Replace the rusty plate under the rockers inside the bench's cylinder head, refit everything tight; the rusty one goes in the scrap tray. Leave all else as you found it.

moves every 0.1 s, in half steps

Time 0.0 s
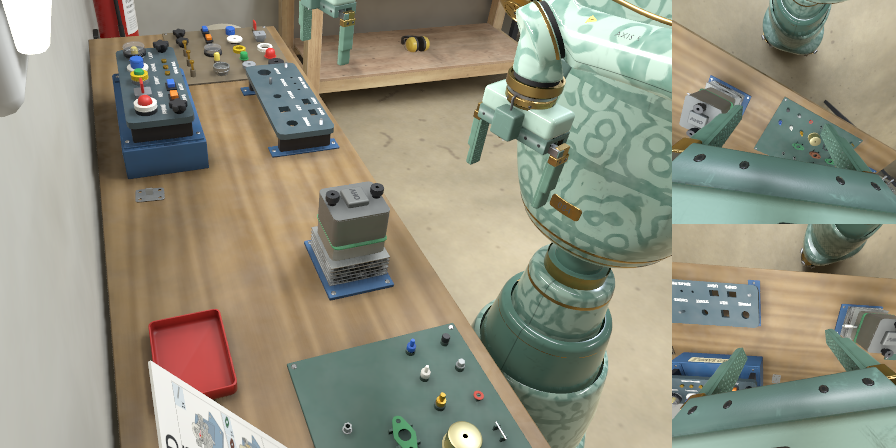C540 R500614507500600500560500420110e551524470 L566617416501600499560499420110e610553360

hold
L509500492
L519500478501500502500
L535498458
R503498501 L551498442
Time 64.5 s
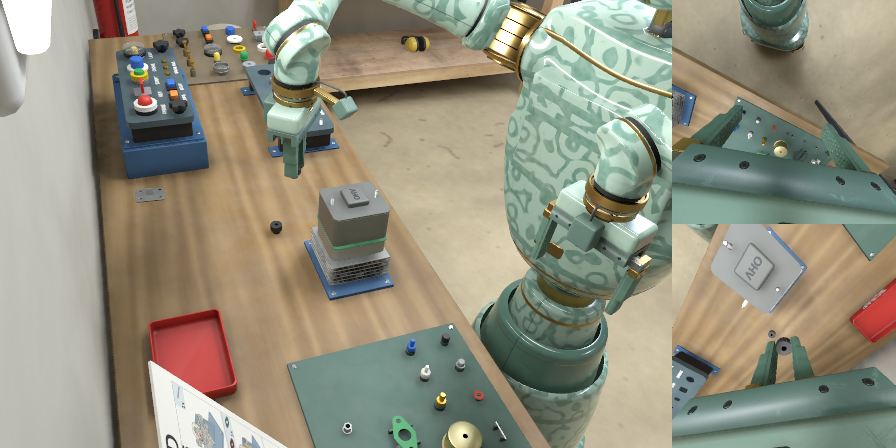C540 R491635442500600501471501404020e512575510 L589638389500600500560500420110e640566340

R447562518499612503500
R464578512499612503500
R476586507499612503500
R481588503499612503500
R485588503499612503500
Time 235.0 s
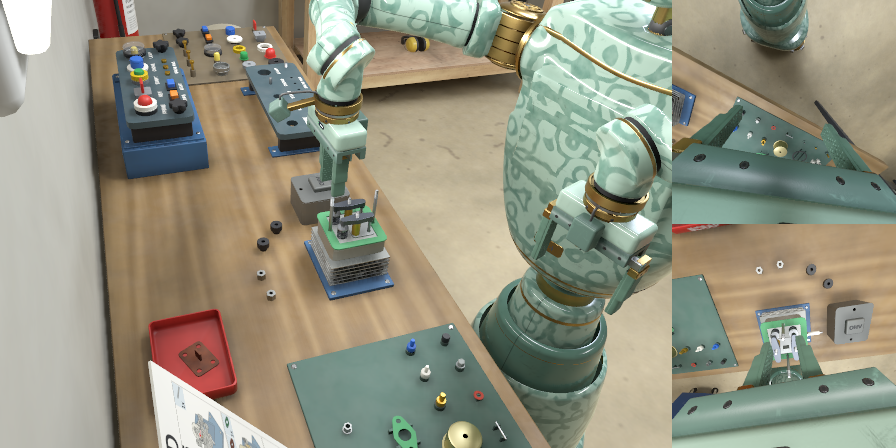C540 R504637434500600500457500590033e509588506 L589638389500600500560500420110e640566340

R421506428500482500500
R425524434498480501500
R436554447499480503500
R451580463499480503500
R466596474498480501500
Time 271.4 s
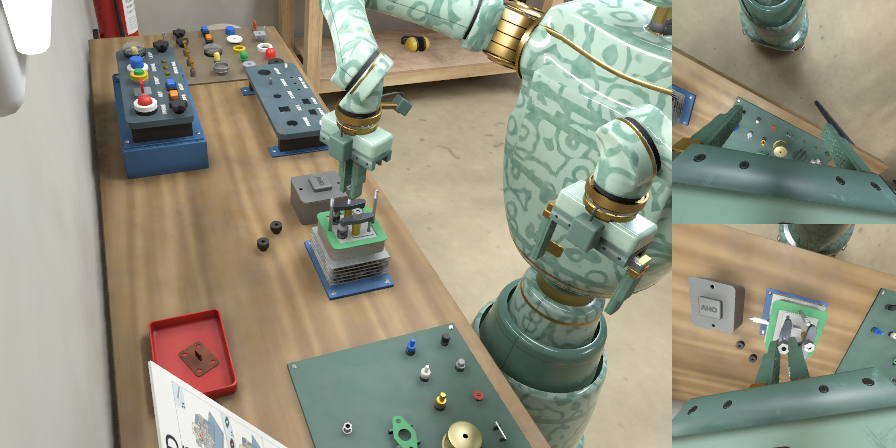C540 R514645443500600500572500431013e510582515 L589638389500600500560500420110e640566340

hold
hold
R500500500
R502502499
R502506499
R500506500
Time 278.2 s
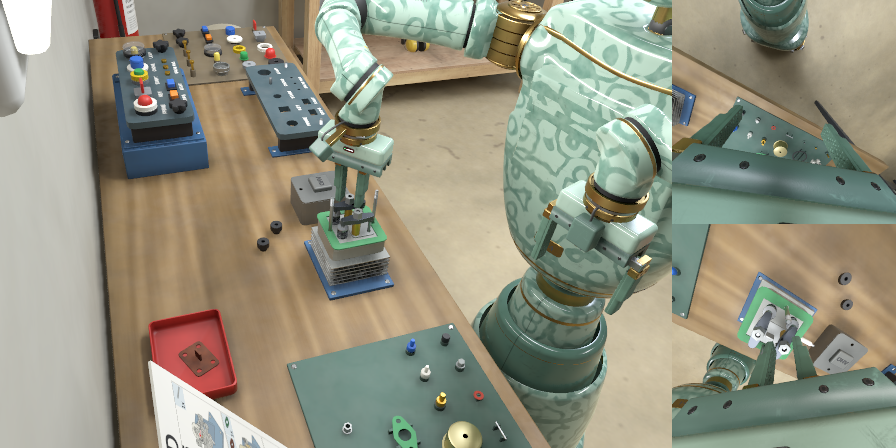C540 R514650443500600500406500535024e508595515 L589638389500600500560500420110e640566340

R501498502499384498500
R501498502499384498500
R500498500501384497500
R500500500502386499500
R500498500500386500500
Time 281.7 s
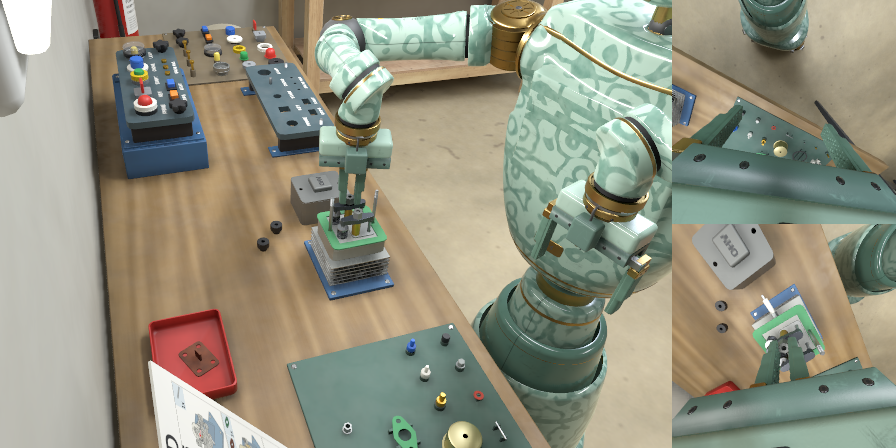C540 R514650443500600501600500498013e509610514 L589638389500600500560500420110e640566340

hold
hold
R501498497500500500500
hold
hold
R500500500
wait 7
R500500500500500500511
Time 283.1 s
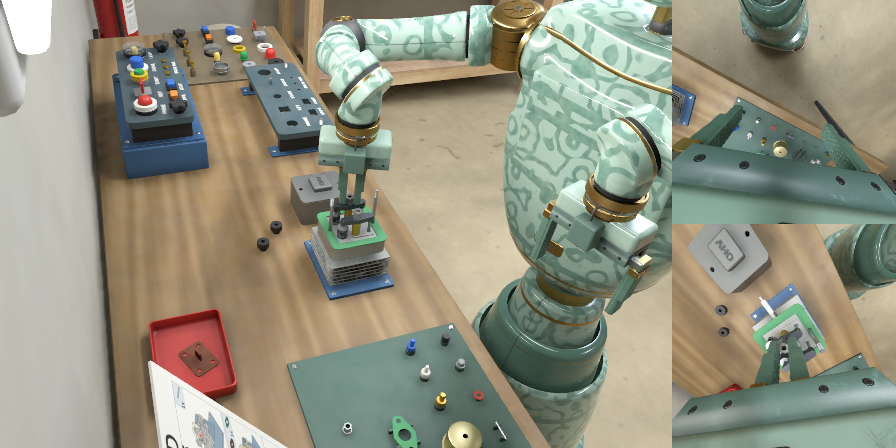C540 R514650443500600501600500495013e509611513 L589638389500600500560500420110e640566340

hold
hold
hold
R501498502500490500500
R502498499500452500500
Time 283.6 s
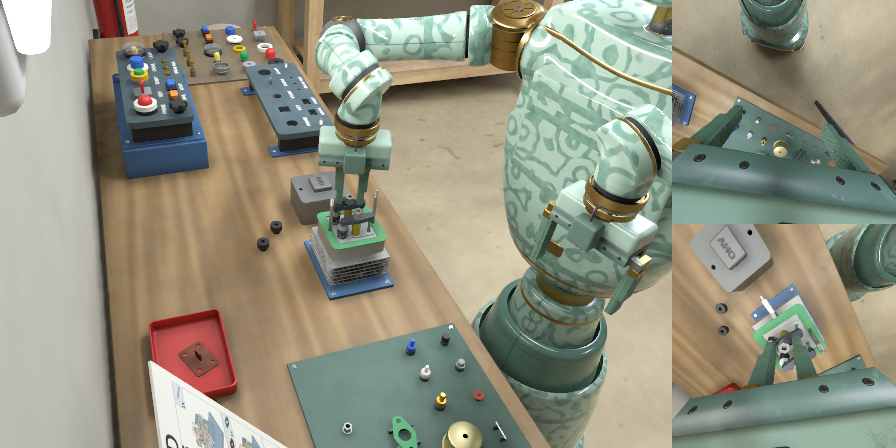C540 R514650443500600501600500502024e509611513 L589638389500600500560500420110e640566340

R502498499499412498500
R500498500499392498500
R501498502499390498500
R501498502500390500500
R500498500500388500500
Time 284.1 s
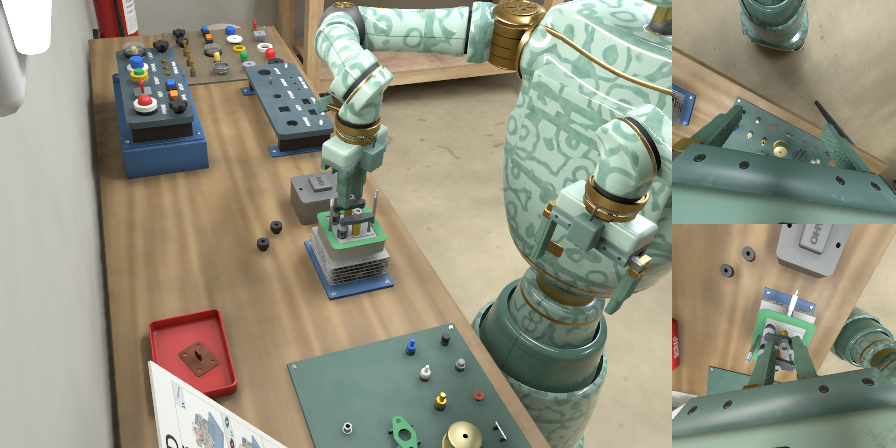C540 R514649443500600500556500583024e509605515 L589638389500600500560500420110e640566340

R500498500499388498500
R500500500499390498500
R501500502500390500500
R501498502500388500500
R500498500501388497500
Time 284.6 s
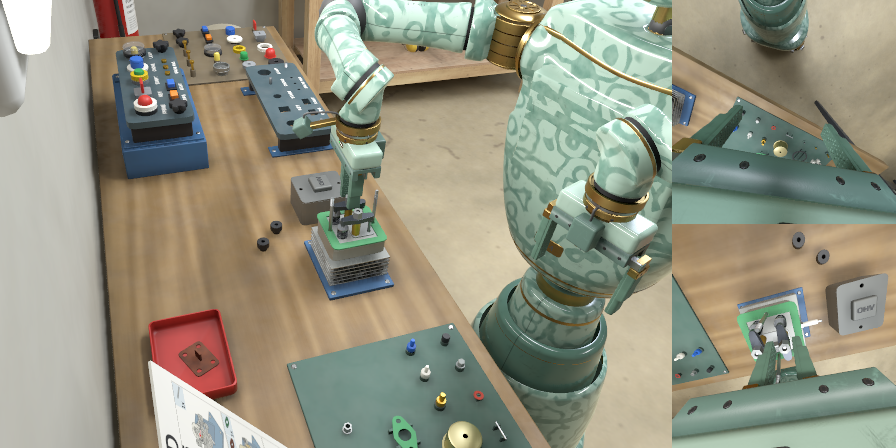C540 R514649443500600500459500591024e508599515 L589638389500600500560500420110e640566340

R500498500501390497500
R500498500499390498500
R501498502499388498500
R501498502500388500500
R501500502500390500500
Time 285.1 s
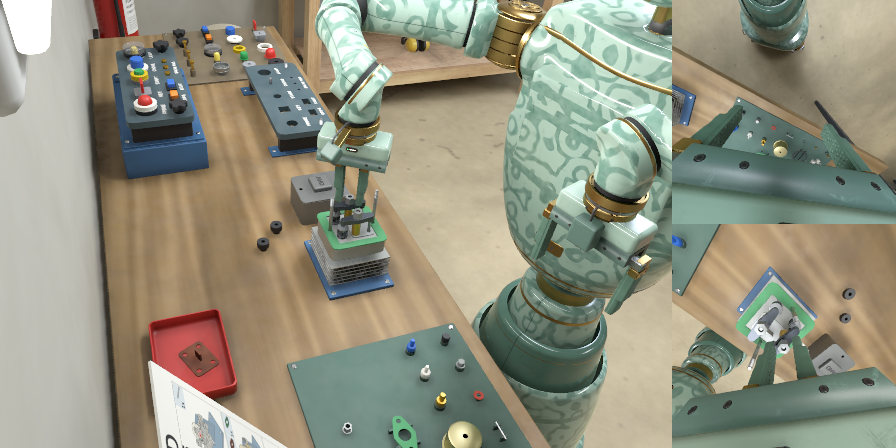C540 R514649443500600500401500514024e509594515 L589638389500600500560500420110e640566340

R500500500499390498500
R500498500501390497500
R500498500500388500500
R501498502500388500500
R501498502501390497500
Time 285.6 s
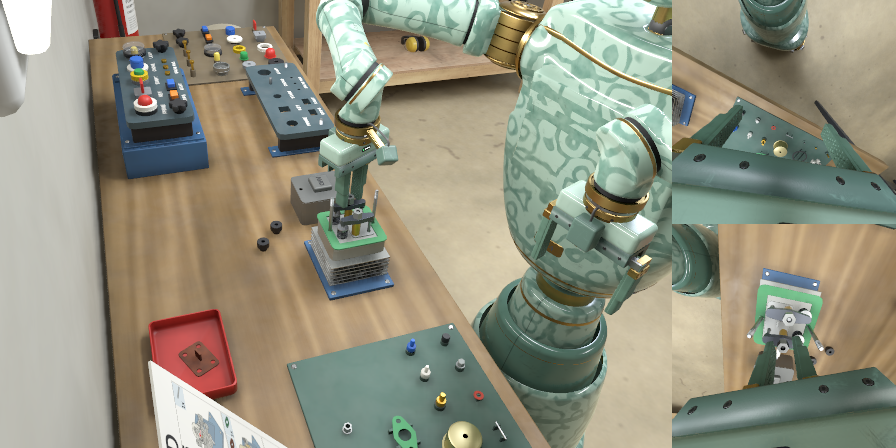C540 R514649443500600500428500431024e509590515 L589638389500600500560500420110e640566340

R501500502501390497500
R500500500499388498500
R502498499499388498500
R502498499500390500500
R501500502502400499500
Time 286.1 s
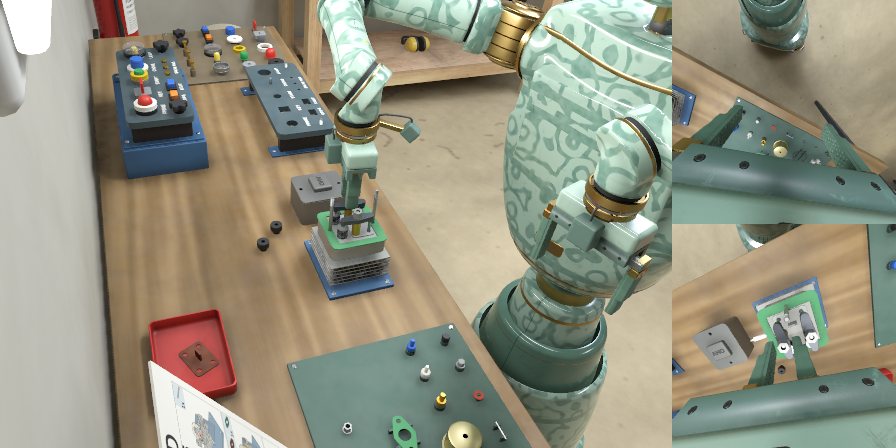C540 R514649443500600500529500404024e509586515 L589638389500600500560500420110e640566340

R501498502500438500500
R500498500500476500500
hold
R500500500500500500476
hold
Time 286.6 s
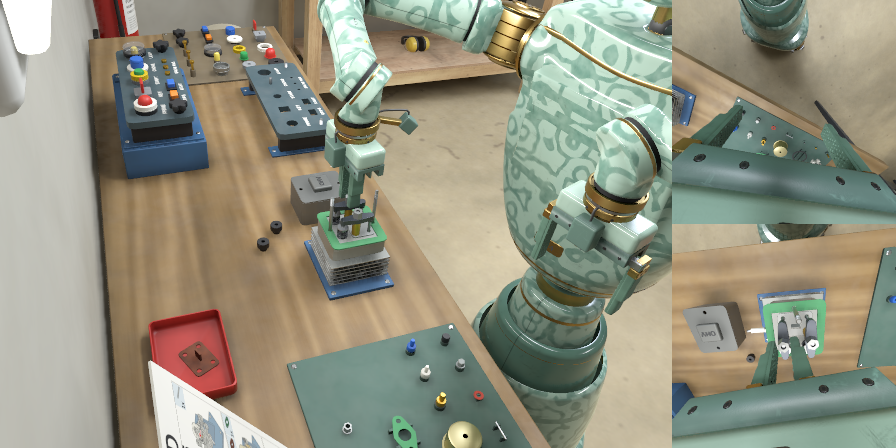C540 R514649443500600500546500411013e510585515 L589638389500600500560500420110e640566340

hold
hold
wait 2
R501498502500546500500
R501498502500590500500
R503498501501610502500
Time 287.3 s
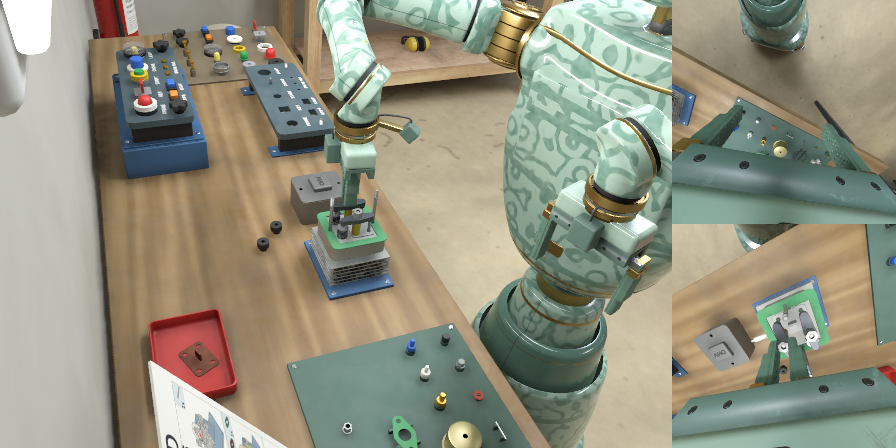C540 R514649443500600500507500400013e509586515 L589638389500600500560500420110e640566340

R502498499501610502500
R502498499501612502500
R502498499499612503500
R502498499499610503500
R502498499499610503500
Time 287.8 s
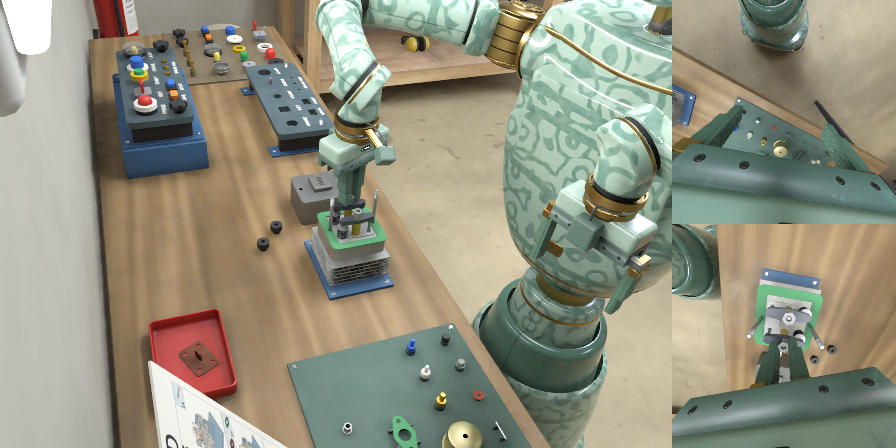C540 R514649443500600500419500441013e509590516 L589638389500600500560500420110e640566340

R501498497499612503500
R501498497499612503500
R501498497499610503500
R499498496499610503500
R499498496499612503500
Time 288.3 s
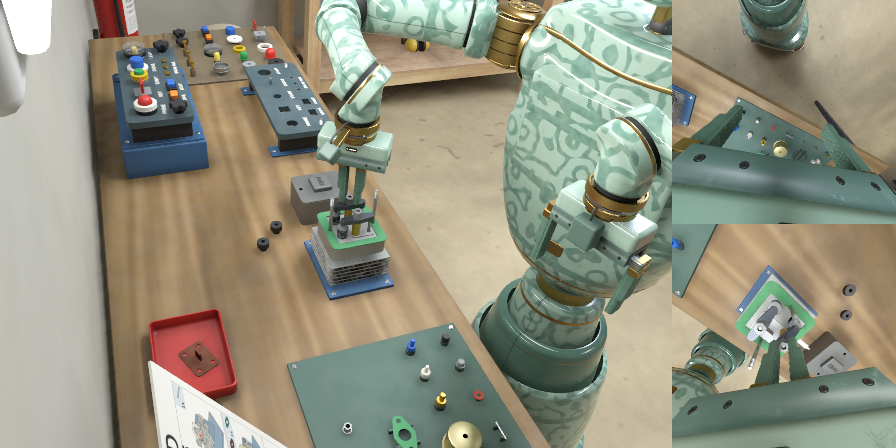C540 R514649444501600500407500537013e509595516 L589638389500600500560500420110e640566340

R499498496499612503500
R498498497499610503500
R498498497499610503500
R498498497501612504500
R498498497501612504500
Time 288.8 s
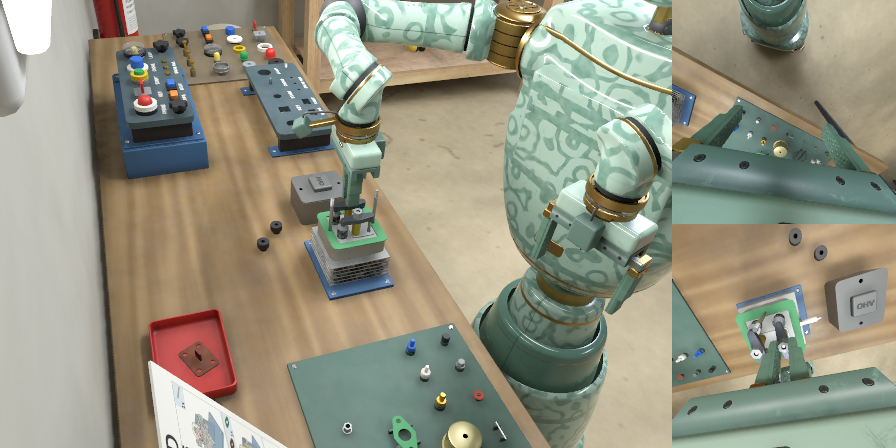C540 R514649443501600500481500598013e508600515 L589638389500600500560500420110e640566340

R498498497501612504500
R496498498499610503500
R496498498499610503500
R497498499501612504500
R497498499501612504500
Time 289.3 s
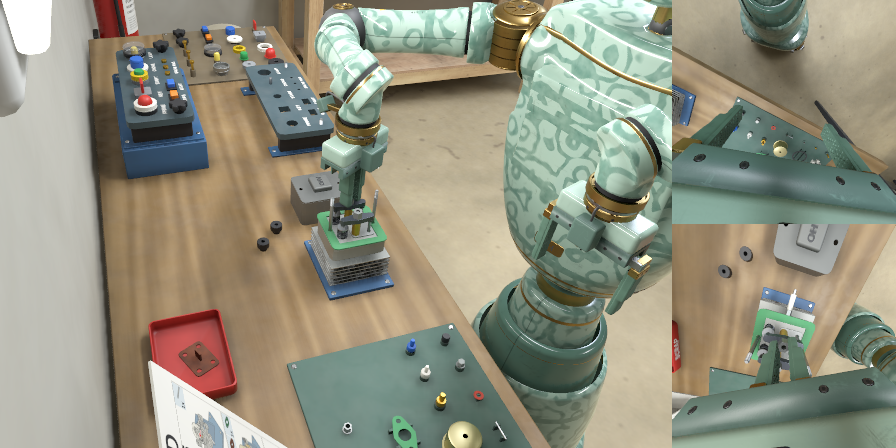C540 R514650443500600500573500568013e509606515 L589638389500600500560500420110e640566340

R497498499499612503500
R499498498499612503500
R500498500499604503500
R500498500501566502500
R500498500500526500500
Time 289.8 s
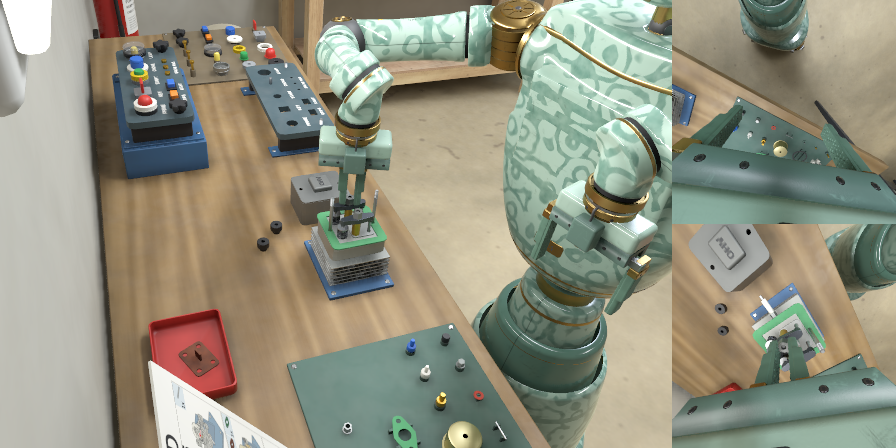C540 R514650443500600500600500495013e509611513 L589638389500600500560500420110e640566340

hold
hold
R500498500500498500511
hold
R501500502500500500500
hold
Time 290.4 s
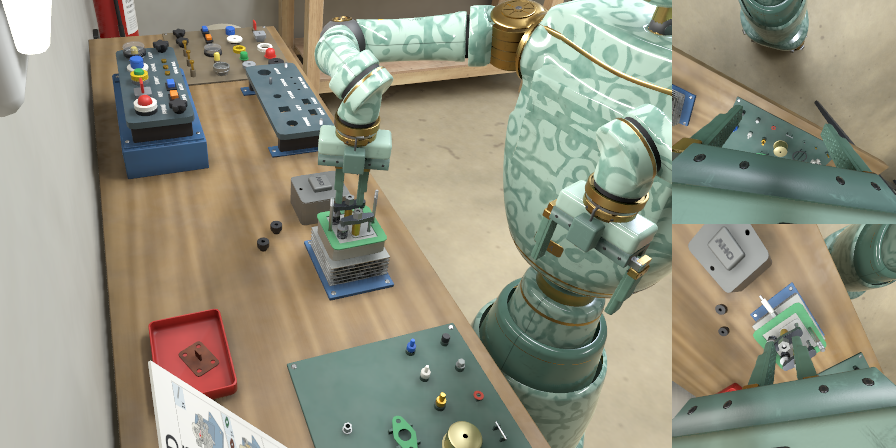C540 R514649443500600500600500495024e509611513 L589638389500600500560500420110e640566340

R501500502500492500500
R500498500500454500500
R500498500500414500500
R500498500499394498500
R501500502501390497500
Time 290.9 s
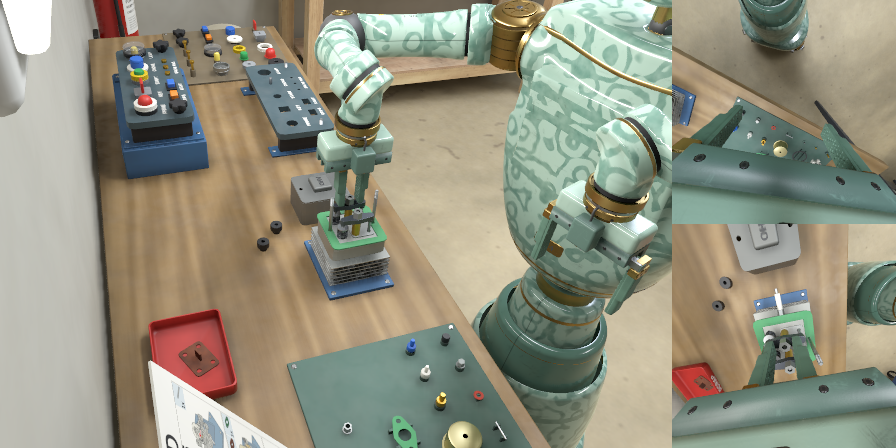C540 R514650443500600500590500545024e509608514 L589638389500600500560500420110e640566340

R501498502499390498500
R502498499500390500500
R502498499500388500500
R500498500499388498500
R501498502499390498500
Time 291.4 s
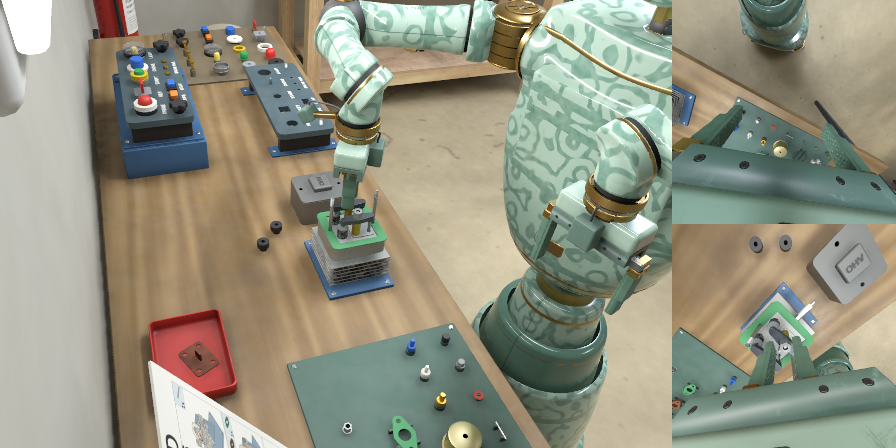C540 R514649443500600500510500599024e508601515 L589638389500600500560500420110e640566340

R501498502500390500500
R501498502500388500500
R500498500501388497500
R500500500501390497500
R500500500499390498500
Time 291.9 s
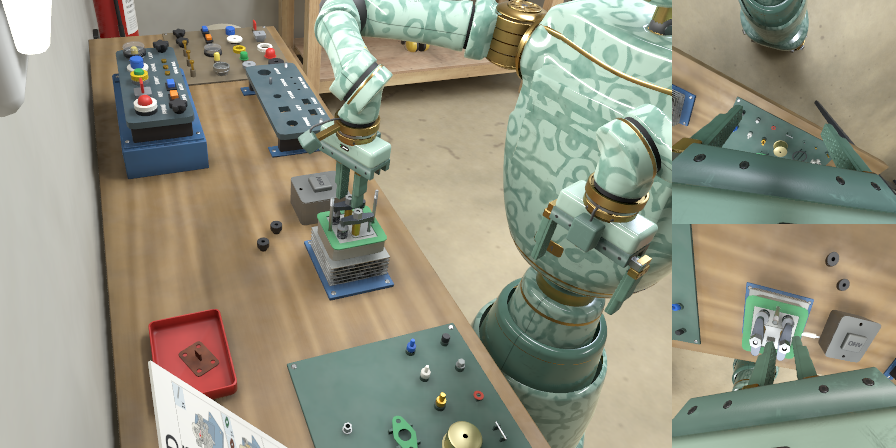C540 R514649443500600500421500562024e508596515 L589638389500600500560500420110e640566340

R501498502499390498500
R501498502500388500500
R500498500500388500500
R500498500499390498500
R500500500501390497500
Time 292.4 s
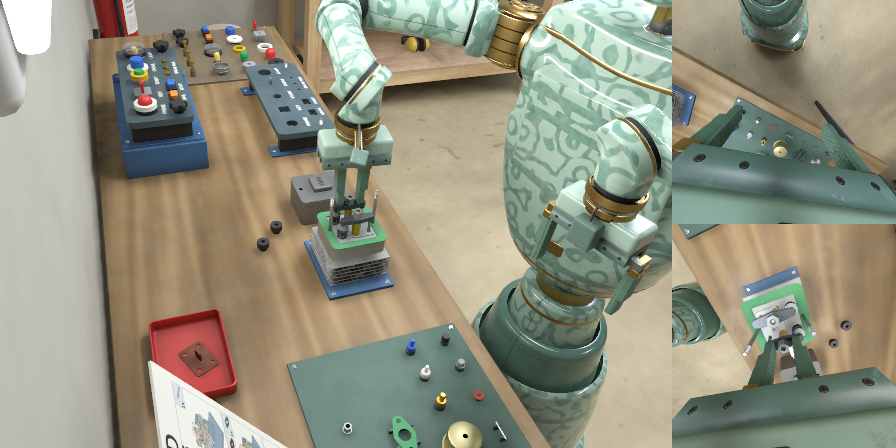C540 R514649443500600500406500467024e509592515 L589638389500600500560500420110e640566340

R501500502502388499500
R501498502500388500500
R501498502499390498500
R500498500499390498500
R500498500501388497500
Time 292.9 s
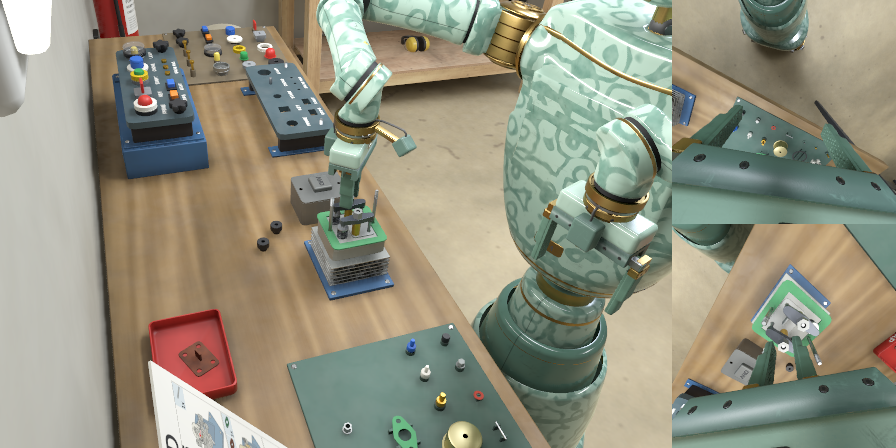C540 R514649443500600500477500403024e509588515 L589638389500600500560500420110e640566340

R500498500502388499500
R501500502500396500500
R503498501499434498500
hold
R500500500500496500500
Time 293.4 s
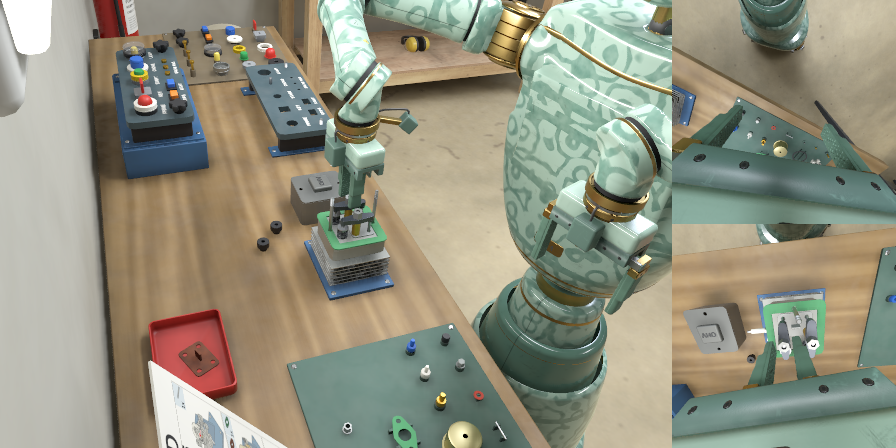C540 R514649443501600500546500411024e510585515 L589638389500600500560500420110e640566340

R500500500501500502476
hold
hold
hold
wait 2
R501498502500546500500
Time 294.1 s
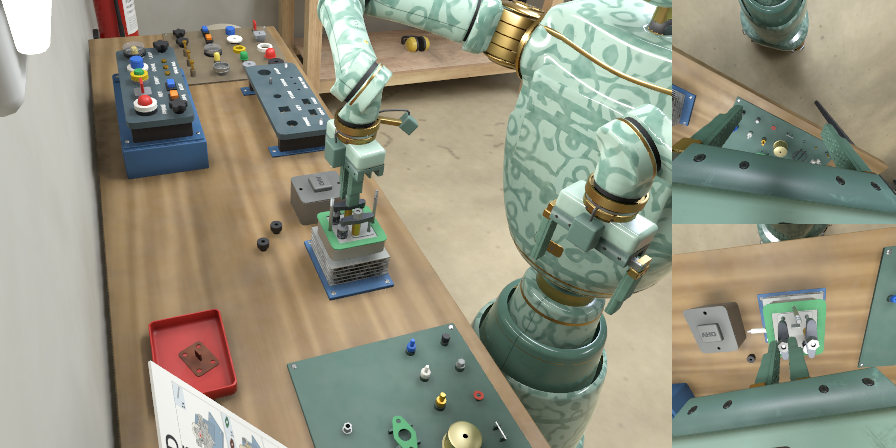C540 R514649443500600500546500411013e510585515 L589638389500600500560500420110e640566340

R501498502500592500500
R500498500498612501500
R502498499499614503500
R502498499499614503500
R502498499501614502500
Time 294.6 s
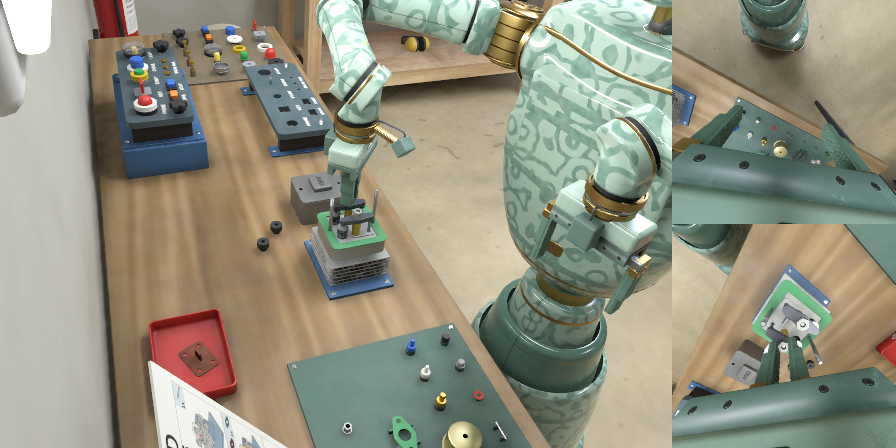C540 R514649443500600500455500411013e509589515 L589638389500600500560500420110e640566340

R502498499501614502500
R502498499499614503500
R501498497499614503500
R501498497499614503500
R501498497499614503500
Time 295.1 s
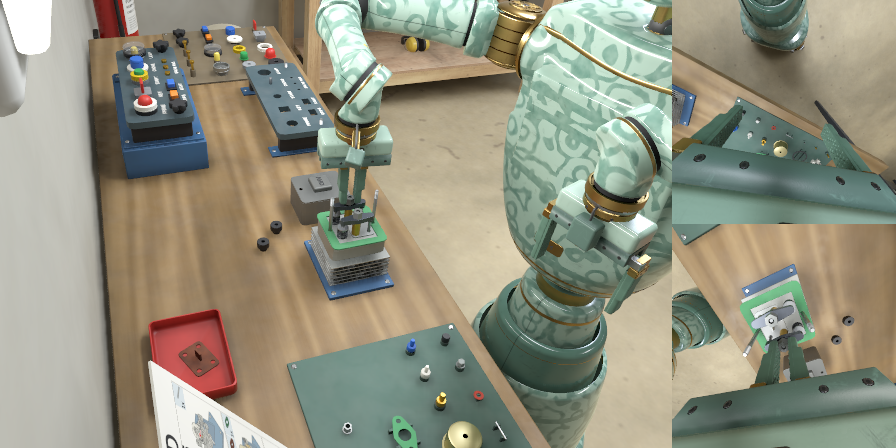C540 R514649444501600500400501493013e509593515 L589638389500600500560500420110e640566340

R501498497499614503500
R499498496499614503500
R498498497499614503500
R498498497499614503500
R498498497501612504500
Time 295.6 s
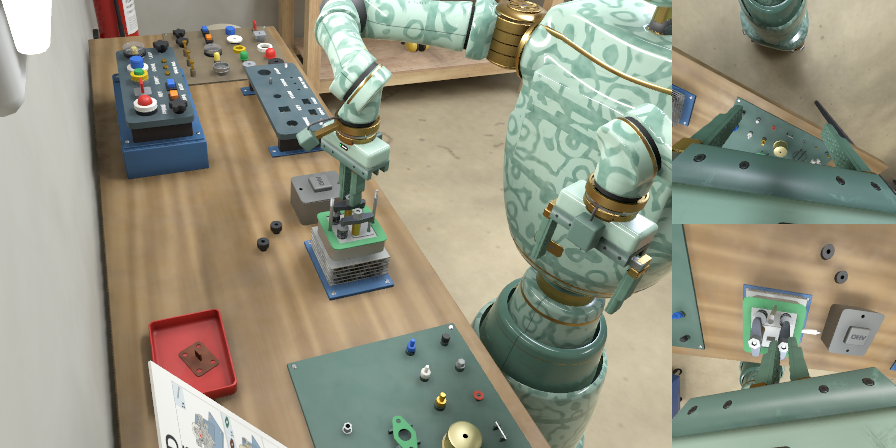C540 R514649443501600500443501582013e508598516 L589638389500600500560500420110e640566340

R498498497501602504500
R498498497501590504500
R498498497499578503500
R498498497499572503500
R497498499499564503500
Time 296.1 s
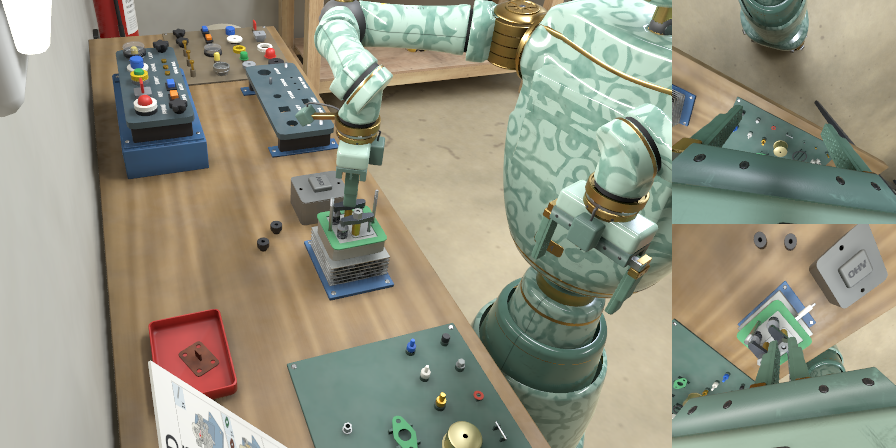C540 R514650443501600500518500598013e508602515 L589638389500600500560500420110e640566340

R497498499499558503500
R497498499499550503500
R497498499499542503500
R499498498501526502500
hold
